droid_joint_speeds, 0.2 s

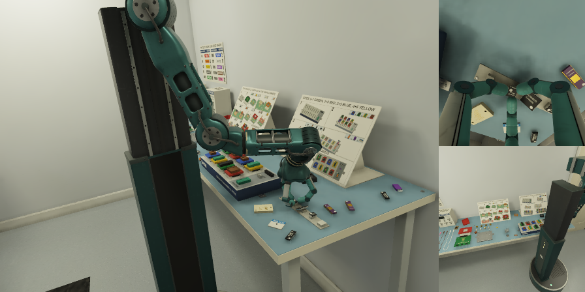R joints -61 13 73 37 -103 69, 190 329 10, 0 0 -100, 100 -8 0, 17, tips 0 -16 136, 15 9 136, -14 8 136. Torso joints 833. Base. Camera 840 -207 509, -86 39 -32, 44 89 -11

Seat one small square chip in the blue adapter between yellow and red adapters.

[0.00, 0.00, 0.00, 0.00, 0.00, 0.00, 0.91, 0.000, 0.000, 0.000, 0.000, 0.000, 0.000, 0.000, 0.000, 0.000, 0.000, 0.000, 0.000, 0.00]
